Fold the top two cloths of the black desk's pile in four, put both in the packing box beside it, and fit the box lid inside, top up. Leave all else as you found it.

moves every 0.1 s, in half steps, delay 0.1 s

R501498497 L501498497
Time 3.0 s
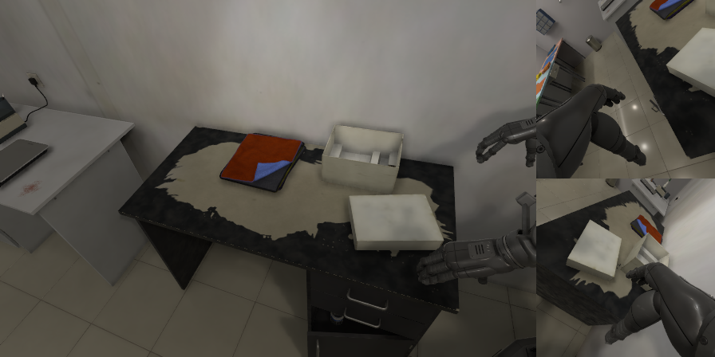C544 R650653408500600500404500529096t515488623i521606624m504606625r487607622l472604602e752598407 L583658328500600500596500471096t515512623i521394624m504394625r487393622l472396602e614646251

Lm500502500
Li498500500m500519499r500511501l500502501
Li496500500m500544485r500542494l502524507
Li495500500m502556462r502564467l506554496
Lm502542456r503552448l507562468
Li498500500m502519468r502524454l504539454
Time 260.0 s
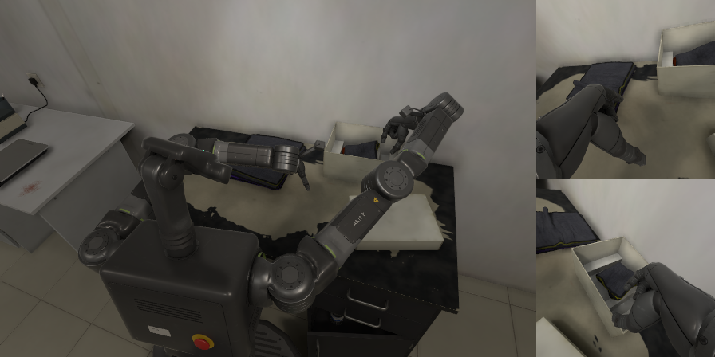C544 R584665450470595493478501598029t515516624i515577625m507544574r490540566l479539559e556633374 L509677433530595507522500402071t515512623i515396624m506457574r490460566l478461560e422633418

B491494458
R499496489 B488492444
B486491438
B486491439
B488492444
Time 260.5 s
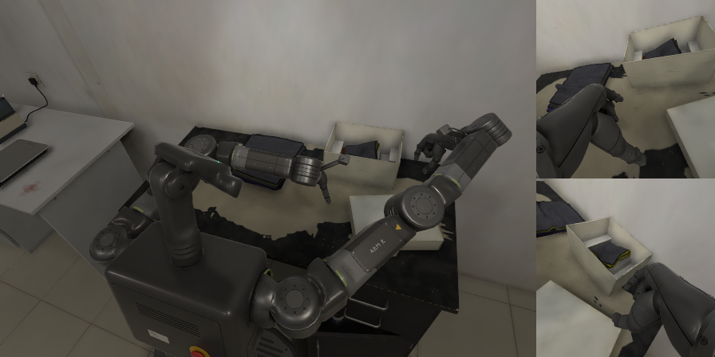C544 R606665420469595497493500600029t515517624i515577625m507544574r490540566l479539559e566633350 L529677415531595502507500400071t515512623i515396624m506457574r490460566l478461560e440633413

B491495458
B495497476
hold
hold
hold
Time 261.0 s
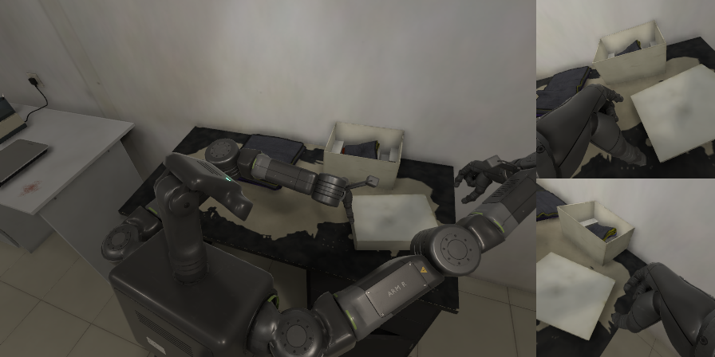C544 R619665393469595502506500600029t515517624i515577625m507544574r490540566l479539559e570633329 L542677398531595498494500400071t515512623i515396624m506457574r490460566l478461560e454633408

hold
hold
R494496494
hold
hold
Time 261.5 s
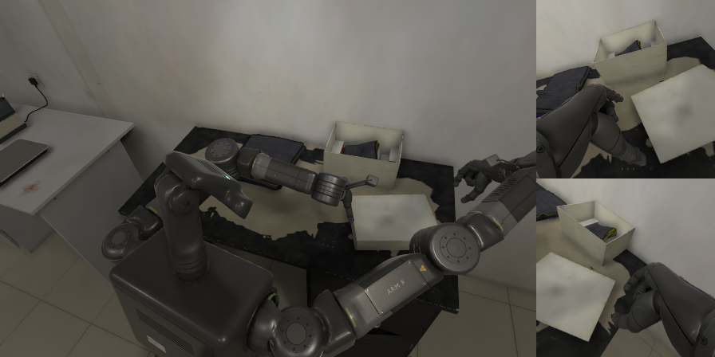C544 R619665394469595501506500600029t515517624i515577625m507544574r490540566l479539559e570633329 L542677398531595498494500400071t515512623i515396624m506457574r490460566l478461560e454633408

hold
hold
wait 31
R494508497t500496500i500504500 L497504499
R494520497t500490500i500510500 L497512499
R494544497t500485500i500515500 L497526499
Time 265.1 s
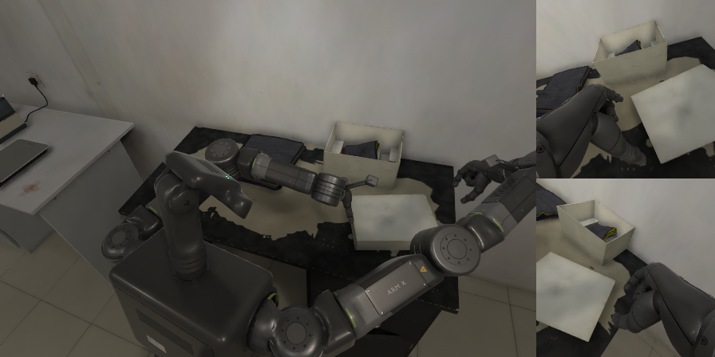C544 R619666394469595501506501600032t515515625i515579625m507544574r490540566l479539559e571634328 L542678398531595498494500400071t515512623i515396624m506457574r490460566l478461560e454633408

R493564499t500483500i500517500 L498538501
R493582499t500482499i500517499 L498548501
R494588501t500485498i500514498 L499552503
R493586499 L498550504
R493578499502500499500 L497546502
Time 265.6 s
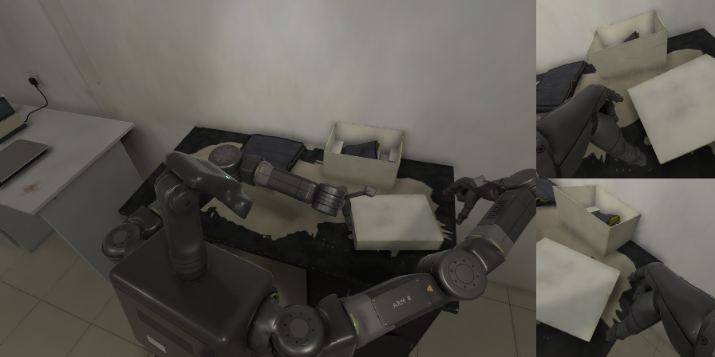C544 R618684394469595501506501600069t515490624i515604624m507544574r490540566l479539559e574646321 L542689398531595498494500400071t515512623i515396624m506457574r490460566l478461560e454639408

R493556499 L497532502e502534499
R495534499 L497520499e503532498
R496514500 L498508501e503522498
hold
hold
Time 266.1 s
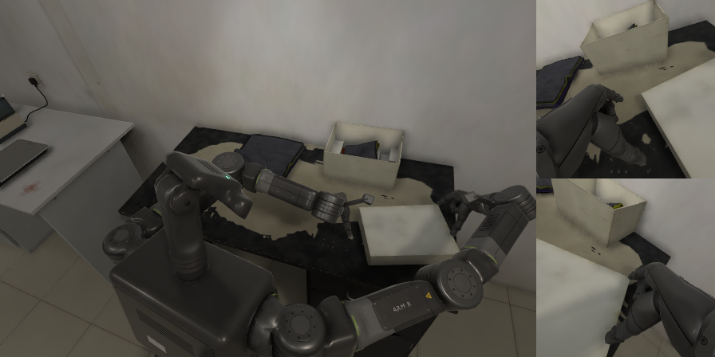C544 R618695394469595502506500600072t515488623i515606624m507544574r490540566l479539559e575653319 L542695399531595498494500400071t515512623i515396624m506457574r490460566l478461560e454646409

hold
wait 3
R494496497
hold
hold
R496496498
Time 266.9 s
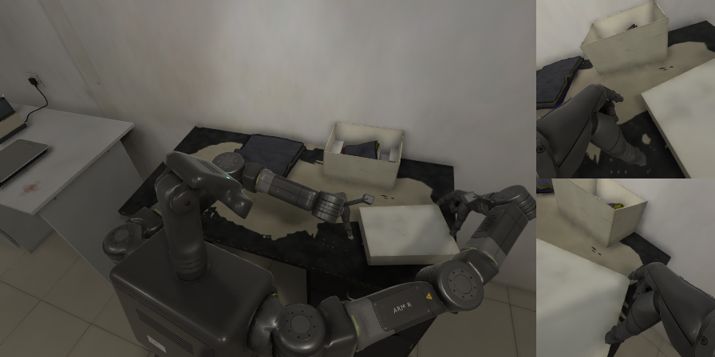C544 R618695394469595502506500600072t515488623i515606624m507544574r490540566l479539559e575653319 L542695399531595498494500400071t515512623i515396624m506457574r490460566l478461560e454646409

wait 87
R502496487 L504498484500498500500
R509496472500498500500 L512498468
R518498455 L520498450500498500500
R521498449500496500500 L525498442499496498500
R519506452500496500500 L524506445
